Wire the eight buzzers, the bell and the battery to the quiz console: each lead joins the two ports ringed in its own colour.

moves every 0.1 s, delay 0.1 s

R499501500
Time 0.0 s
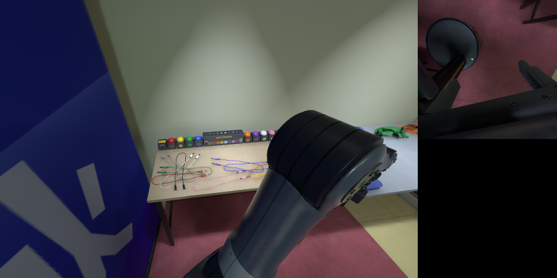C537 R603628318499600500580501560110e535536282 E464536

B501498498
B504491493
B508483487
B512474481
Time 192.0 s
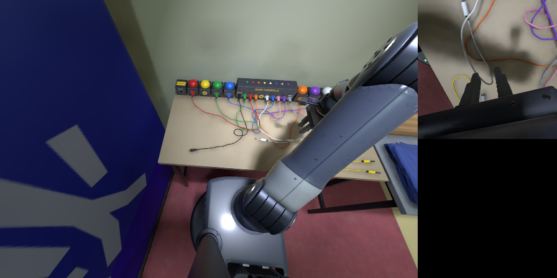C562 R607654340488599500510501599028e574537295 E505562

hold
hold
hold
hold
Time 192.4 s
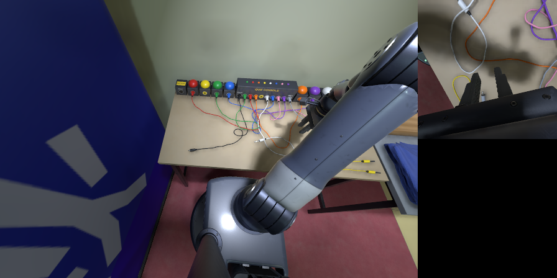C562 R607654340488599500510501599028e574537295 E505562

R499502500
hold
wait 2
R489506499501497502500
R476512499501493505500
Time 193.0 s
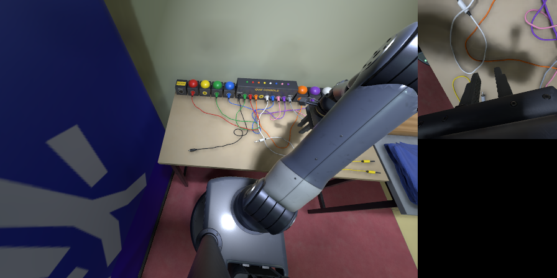C562 R607654341488599500510501599028e574537295 E505562

R461520500500488508500
R449526500500484510500
R446527500499483511500
R450525500499485510500
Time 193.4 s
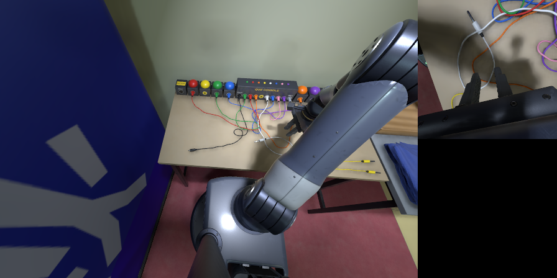C562 R591662340478597498493501600028e573539300 E505562

R463518500499489508500
R477511499500493505500
R489506499
R497502499500499501500
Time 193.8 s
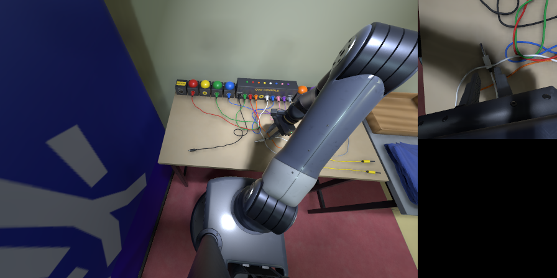C562 R575670340468594492476500597028e571544307 E505562

hold
hold
R500501500
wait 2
R500500500
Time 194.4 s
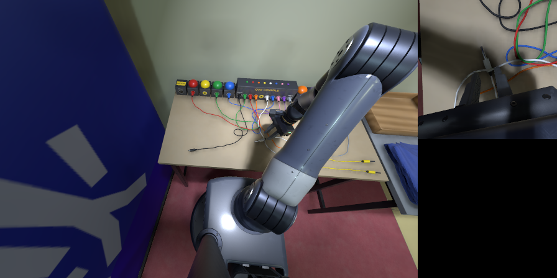C562 R574670340467594491475500597028e571544308 E505562

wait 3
R496504499500499500497
R492508497500498500500
R486512495500497500500
R483515495500497500500
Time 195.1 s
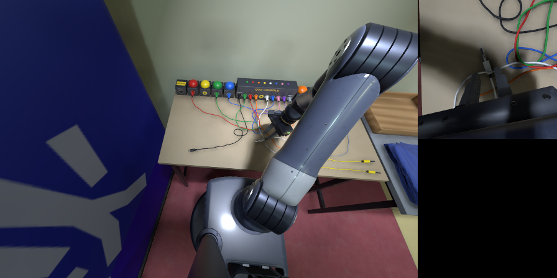C562 R572672340467594491474500596028e571544309 E505562

R488519497
R497519499500499499496
R503514500
R505507501
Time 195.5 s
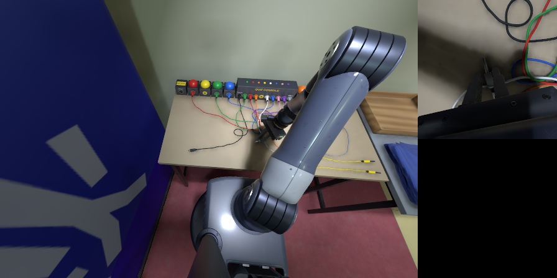C562 R568680339468594489470501596021e570549314 E505562

R507503502
R508501502
R505502500
R501504499
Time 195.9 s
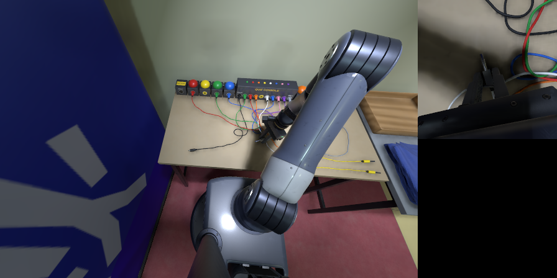C562 R571681340468594489470501596021e572550314 E505562

hold
hold
R499503499500500501490
R499503499500500501490
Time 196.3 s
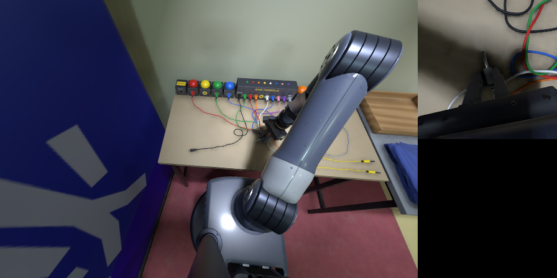C562 R571681340468594490470501596021e572550315 E505562

R499503499500500500491
R499503499500500500493
R499503499500500500494
R499503499500500500494
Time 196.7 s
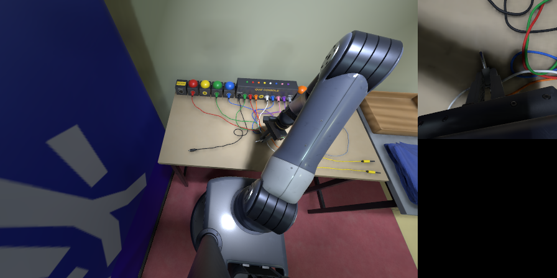C562 R571681340467594490470500595012e572550314 E505562

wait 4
R496497498
R490490498500501500500
R480481499500505500500
R470475500500511500500
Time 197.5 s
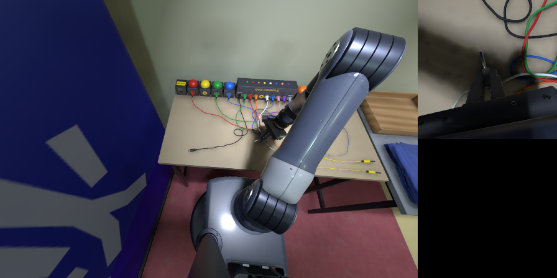C562 R568678339467594490472500596012e571548313 E505562

R463474504500518500500
R462476509500525501500
R476480515500536501500
R494484519500545501500
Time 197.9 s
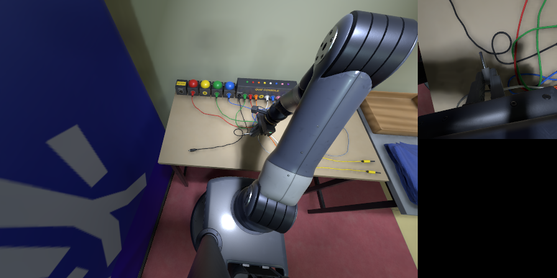C562 R553667342466594501504500600012e560539306 E505562

R511489521500548501500
R523492521500548501500
R530494521501548500500
R535495520501547500500
